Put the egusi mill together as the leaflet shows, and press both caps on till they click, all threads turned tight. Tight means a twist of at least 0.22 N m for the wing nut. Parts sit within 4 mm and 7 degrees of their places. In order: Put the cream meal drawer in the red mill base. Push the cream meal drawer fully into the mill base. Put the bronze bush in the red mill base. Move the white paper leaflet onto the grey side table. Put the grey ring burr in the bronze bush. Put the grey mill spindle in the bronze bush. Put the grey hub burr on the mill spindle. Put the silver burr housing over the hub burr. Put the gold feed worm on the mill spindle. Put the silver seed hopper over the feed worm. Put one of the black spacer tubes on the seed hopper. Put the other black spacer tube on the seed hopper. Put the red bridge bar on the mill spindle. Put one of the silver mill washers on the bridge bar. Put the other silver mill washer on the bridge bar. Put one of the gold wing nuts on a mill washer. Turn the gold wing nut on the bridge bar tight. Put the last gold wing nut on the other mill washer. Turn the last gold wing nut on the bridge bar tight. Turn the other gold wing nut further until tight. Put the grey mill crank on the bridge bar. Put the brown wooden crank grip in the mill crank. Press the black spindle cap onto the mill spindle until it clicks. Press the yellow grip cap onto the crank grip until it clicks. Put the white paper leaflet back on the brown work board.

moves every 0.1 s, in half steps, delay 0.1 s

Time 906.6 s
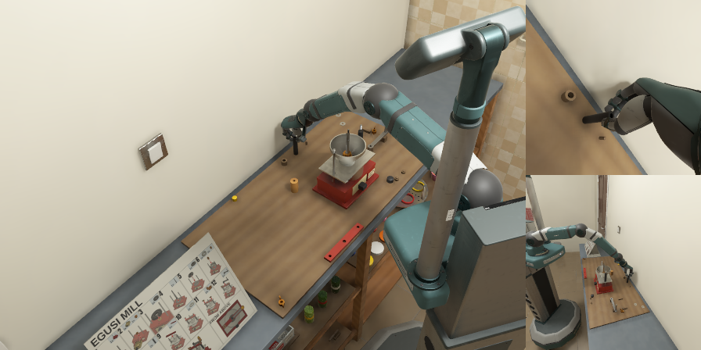C546 R501824610516597521420500560009t516534624i524559625m506557625e558722525

hold
Rt499511496
hold
Rt498511497
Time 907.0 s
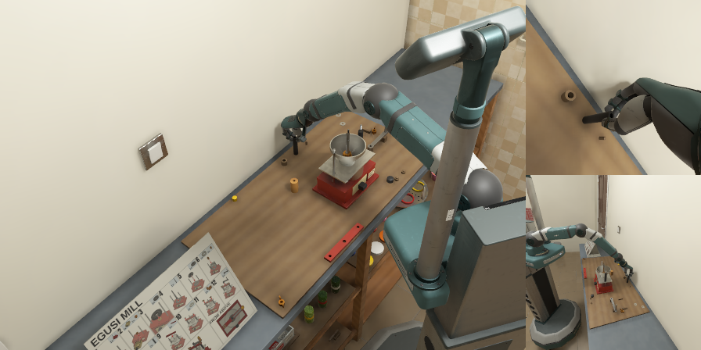C546 R501824610516597521420500560009t515534624i524559625m506557625e558722525

hold
hold
hold
hold
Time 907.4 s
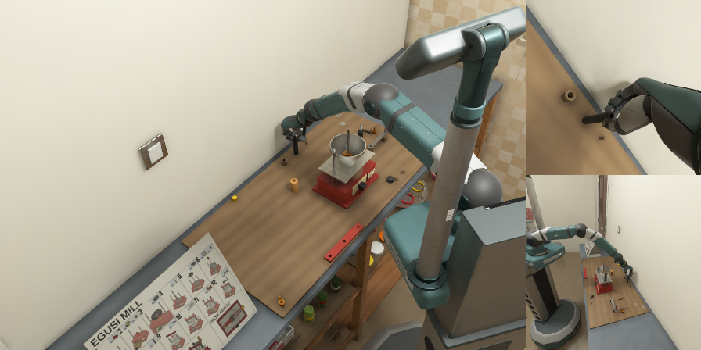C546 R501824610516597521420500560010t514534624i524559625m506557625e558722525

R500476500
R501452498
R505436489
R511432474
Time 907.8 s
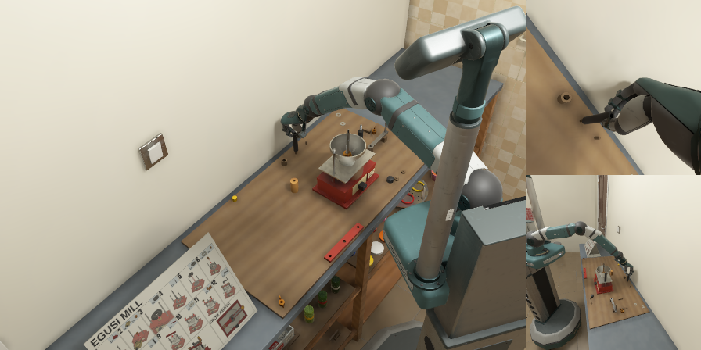C546 R501816609515597521420500560010t514534624i524559625m506558625e559715523

R523424451500498500500
R532414429
R538404414500498500500
R540402408
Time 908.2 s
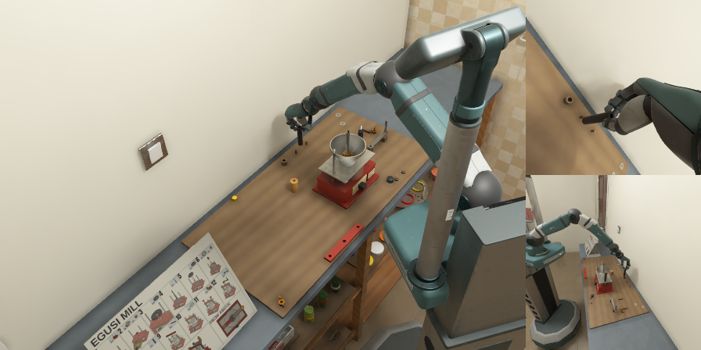C546 R507798596514597522419499559010t514534624i524559625m506558625e565693513

R540402408498498499500
R541400407498496499500
R541400407498496499500
R543404407498496499500
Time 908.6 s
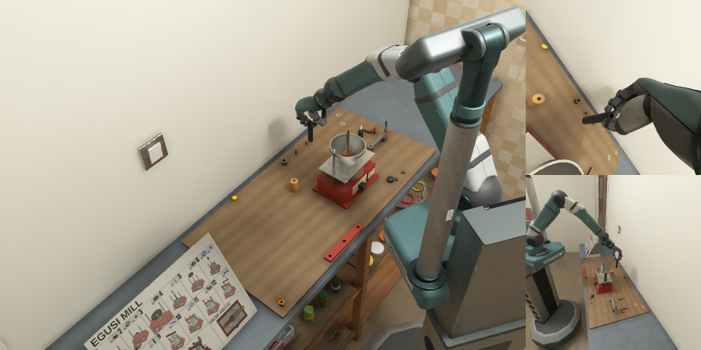C546 R515778576513597522418498557010t514534624i524559625m506558625e576672495

R547414407
R554430406498498499500
R555456415
R547484433
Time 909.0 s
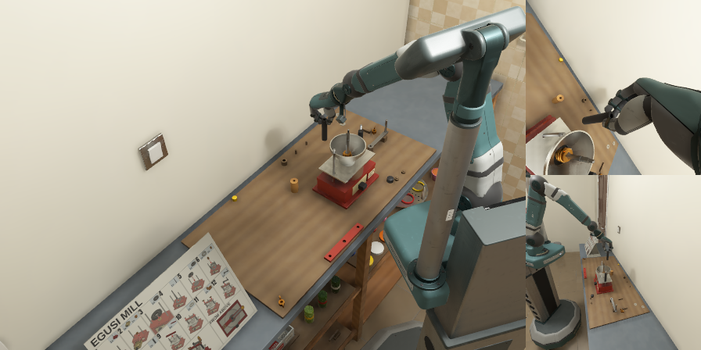C546 R526763557513597523417498556009t514534624i524559625m506558625e589661476

R529510462
R511524485
R503520497
hold
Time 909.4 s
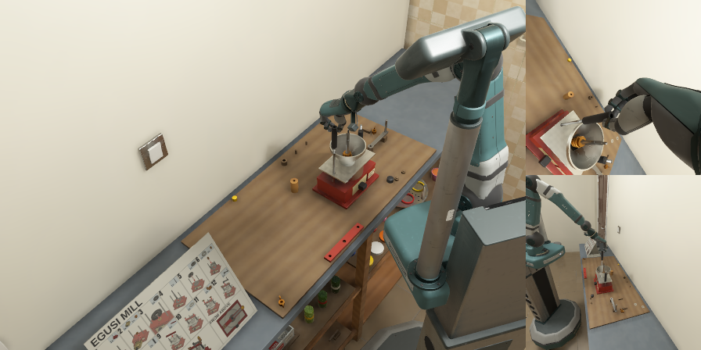C546 R530766552513597522417499556009t514534624i524559625m506558625e592660473

hold
hold
hold
hold
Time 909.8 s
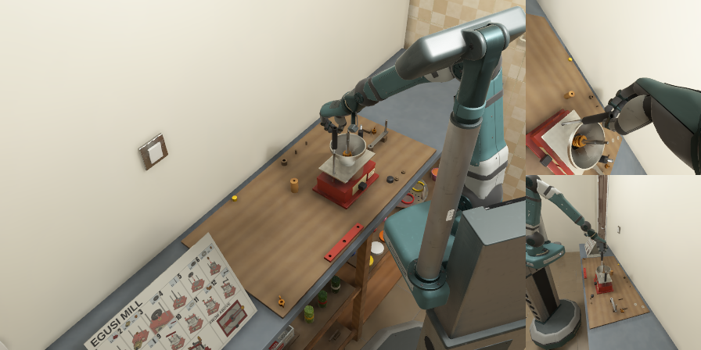C546 R530766552513597522417499556009t514534624i524559625m506558625e592660473

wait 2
R501502498
R499506497499502502500
R499508497
R500510500499502502500
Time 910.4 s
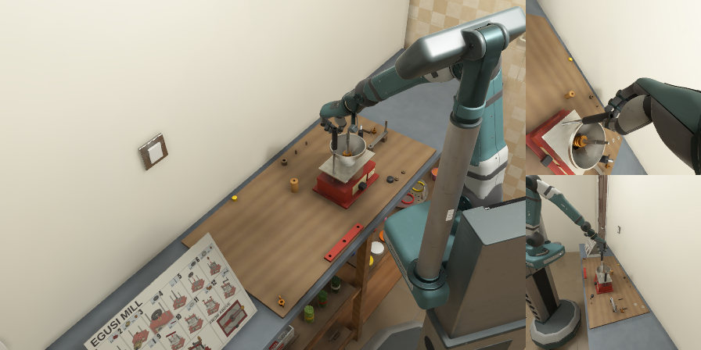C546 R530767552513597521417498556009t514534624i524559625m506558625e591660473

R500510500
R500510500
hold
hold
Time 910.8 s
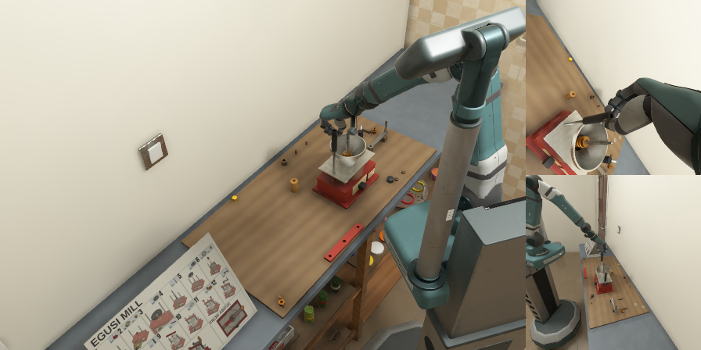C546 R530769552512597521418498557009t514534624i524559625m506558625e590660474

hold
R502520501
R502540501
R500552500
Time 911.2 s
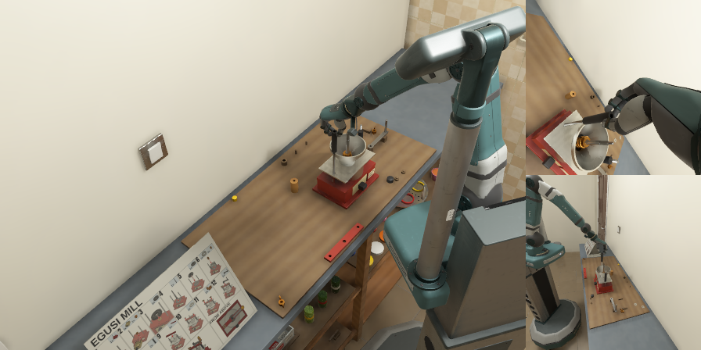C546 R530773552512597521418498557010t514534624i524559625m506558625e589661477

R500554500
R500556500
R502558501
R502558501
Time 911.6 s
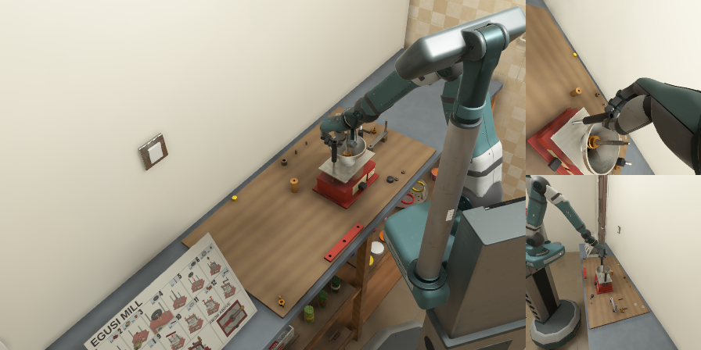C546 R530783552512597521418498557010t514534624i524559625m506558625e583665484

R500554500
R500542500
R501530498
hold
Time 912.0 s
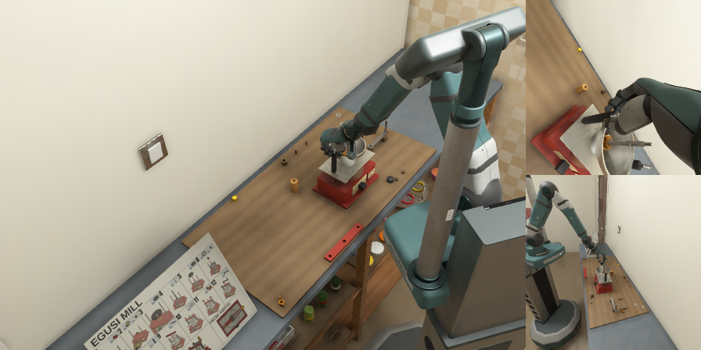C546 R530794552513597521418498557009t514534624i524559625m506558625e578669490

R500504500
hold
hold
Rt502508498i499496499m500496498
Rt501503500i500499500m500499500
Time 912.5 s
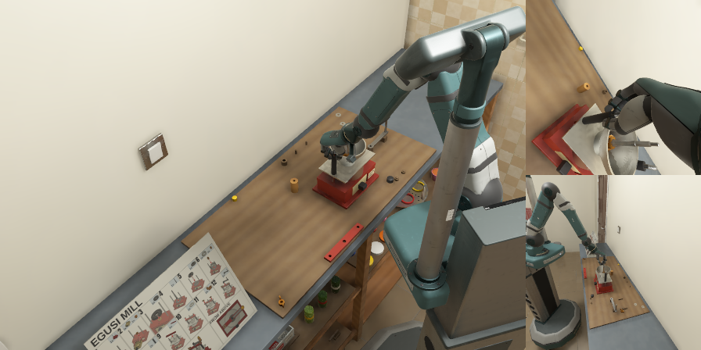C546 R530795552512597521418498557010t514534624i524559625m507558625e578669490

Rt500499500i500501500m500501500
Rt499497500i500503500m500503500
Rt499495500i500505500m500505500
Rt500490499i500510499m500512499
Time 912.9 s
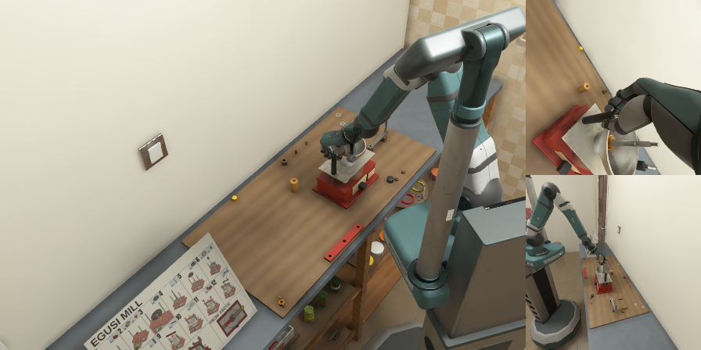C546 R530795552512597521418498557016t514531625i524562625m507561626e578669490

Rt501493500i500507500m500509500
hold
hold
hold
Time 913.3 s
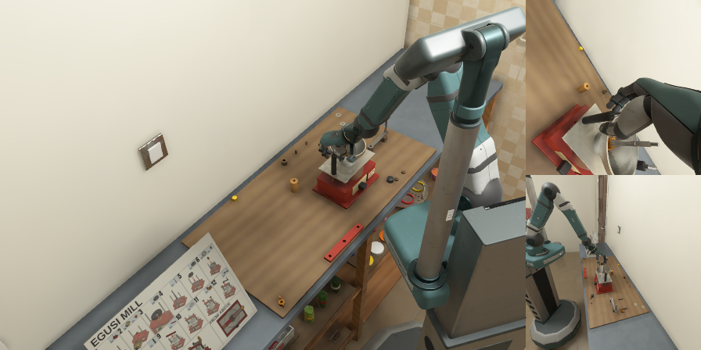C546 R530795552512597521418498557030t515524625i524569625m507570625e578669490

Rt500501500
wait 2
R500474500t500494500i500506500m500506500
R501446498
R502432486497504503500
R502438468493508506500
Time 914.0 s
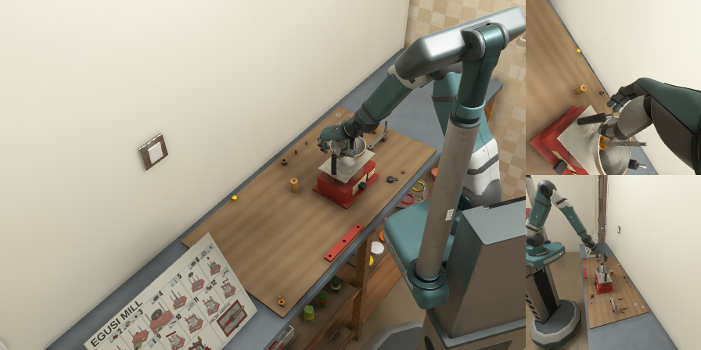C546 R530786551512597520418498558041t515519625i524575625m507575625e583665484

R503458441485516511500
R505486415478522517500
R505528409478524517500
R505570420479520513500
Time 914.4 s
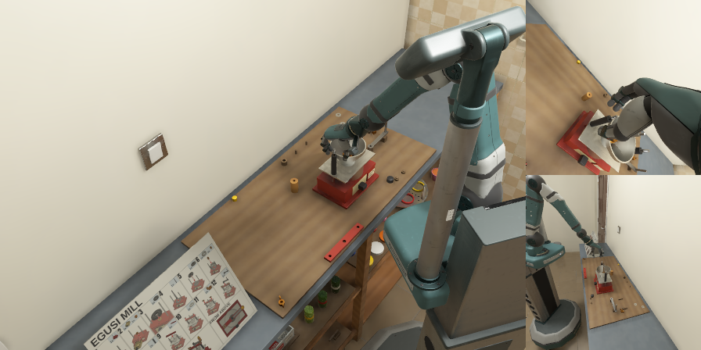C546 R531783535503600506427498569042t515518625i524575625m507576625e588661475

R500606452486512507500
R497624481
R497622497
R500608500
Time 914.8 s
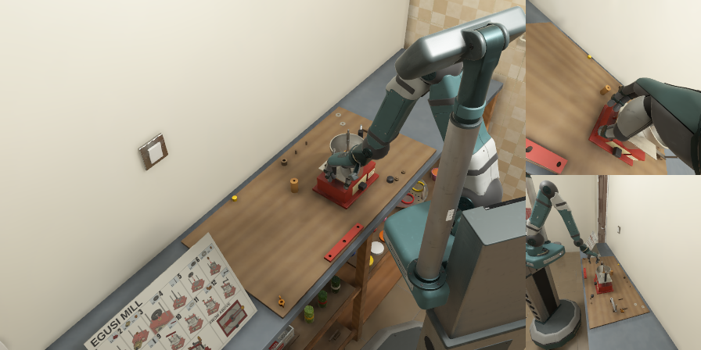C546 R531807528500600500431500573042t515518625i524575625m507576625e573671490

R501582498
R501556498
R500528500
hold
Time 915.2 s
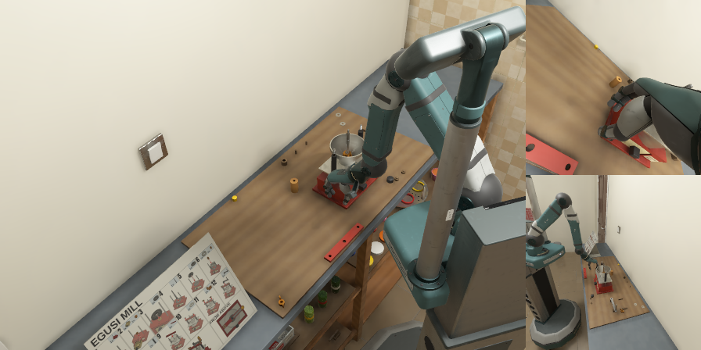C546 R531820528500600500431500573042t515518625i524575625m507576625e564680499

hold
hold
R500500500
B499500500
B490500500
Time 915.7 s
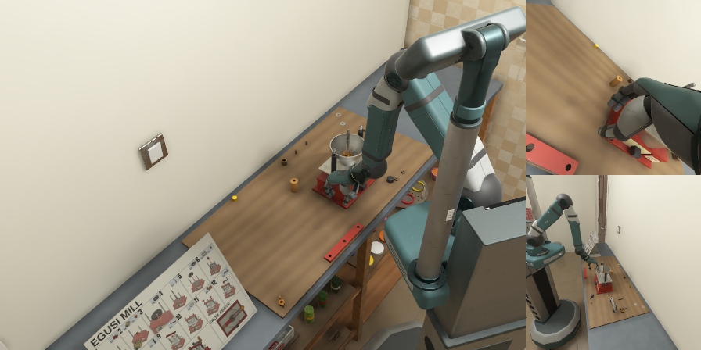C546 R531820528500600500431500573042t515518625i524575625m507576625e564681499

B475500500
B460500500
B453500500
B454500500
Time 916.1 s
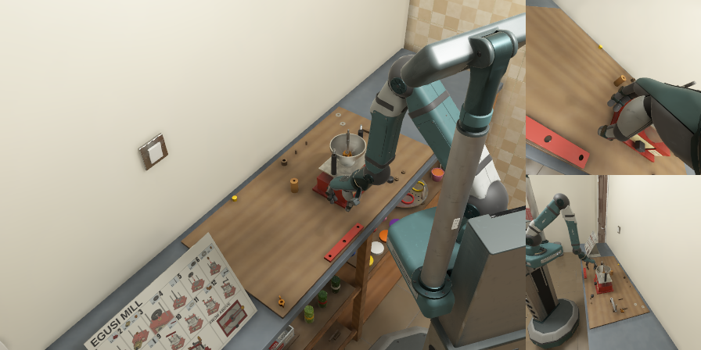C546 R534820517500600500431500573042t515518625i524575625m507576625e567681485

B463500500
B479500500
hold
hold
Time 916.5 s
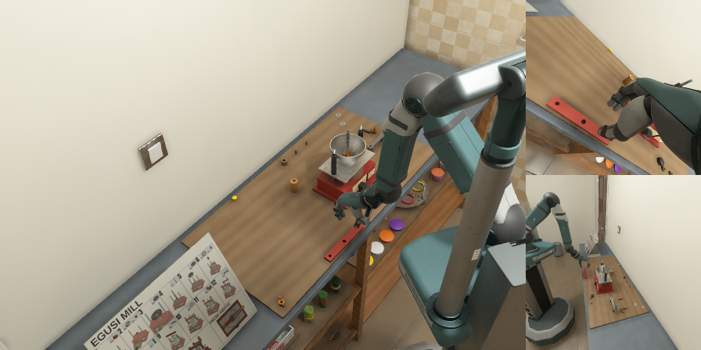C546 R537820503500600500431500573042t515518625i524575625m507576625e569681475

hold
hold
hold
hold
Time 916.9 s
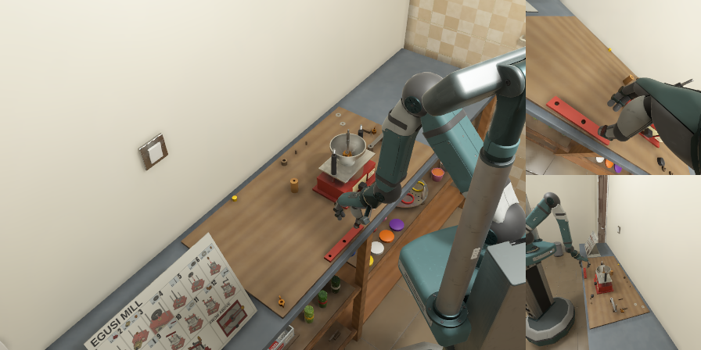C546 R536820504500600500431500573042t515518625i524575625m507576625e569681475

R498502499
R492514492500498500500
R486526486500494500500
R485530485500494500500
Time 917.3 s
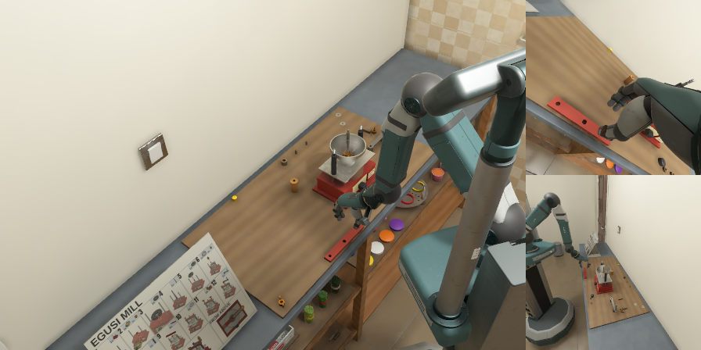C546 R535823503500600500430500571042t515518625i524575625m507576625e567683476

R486526488500496500500
R490516492
R497506497500498500500
hold
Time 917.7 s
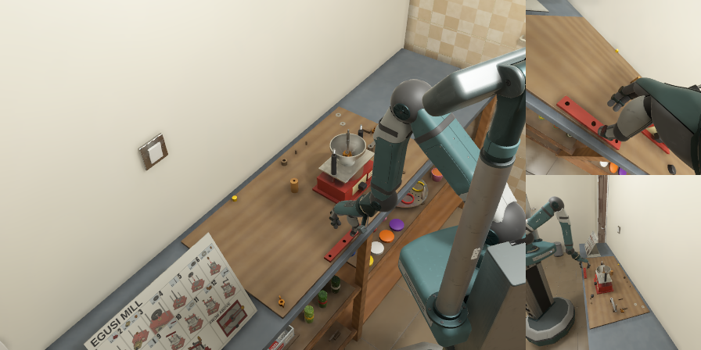C546 R533827501500600500428500570042t515518625i524575625m507576625e563686477

hold
hold
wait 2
R501520498
R501540498
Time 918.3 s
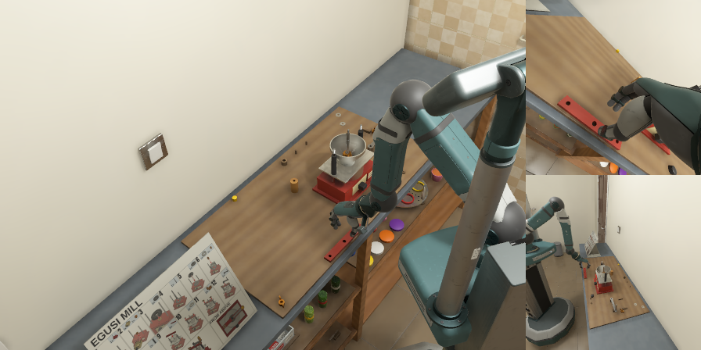C546 R533827501500600500428500569042t515518625i524575625m507576625e563688478

R498552499
R499552502
R500546500
R500536500501500503500
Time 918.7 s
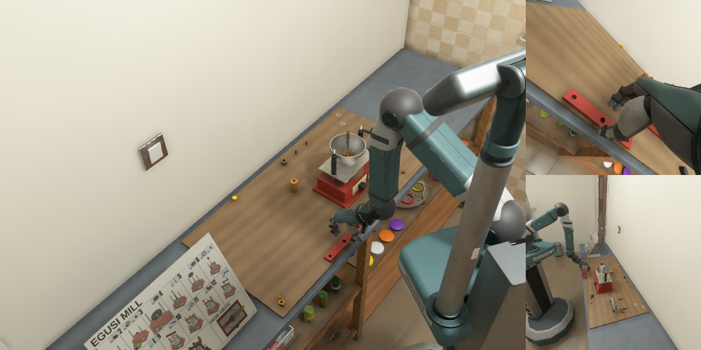C546 R533838501500600500428500569042t515518625i524575625m507576625e557698483

R500520500
hold
hold
hold
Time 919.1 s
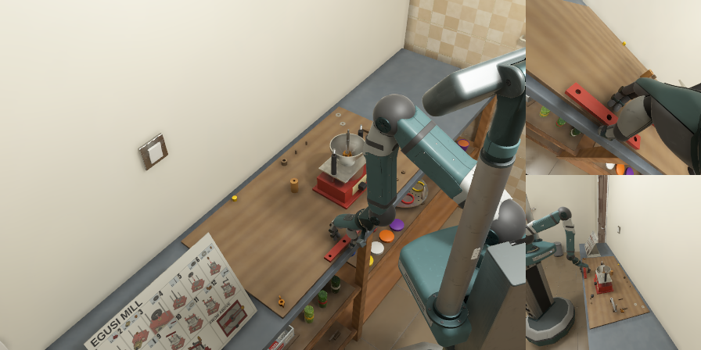C546 R533841501499600500428499569042t515518625i524575625m507575625e556701484

hold
R502502501
hold
Rm499500500
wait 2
Ri499500500
Rt500507500i500495500m500495500
hold
Ri500495500
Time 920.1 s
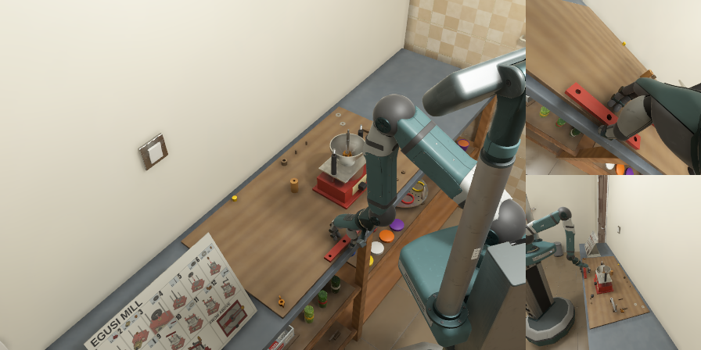C546 R533841501499600501428499569034t515524625i524574626m506571625e556701484

Rt500505500i500494500m500495500
Rt500505500i499494500m500495500
Rt500501499i499493499
R503502499t500500499i499492499m500495500
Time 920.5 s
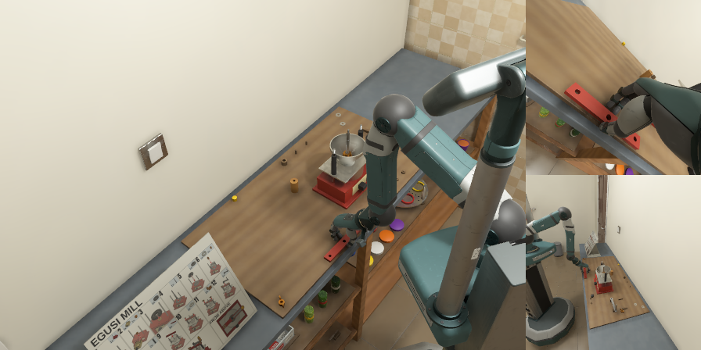C546 R533841501499600501428499570027t515526625i524570626m506566625e556701484

Ri500492499m500495500
Rm501500500
Rt500499500i500495500
Rt500504500i499499500m500497499
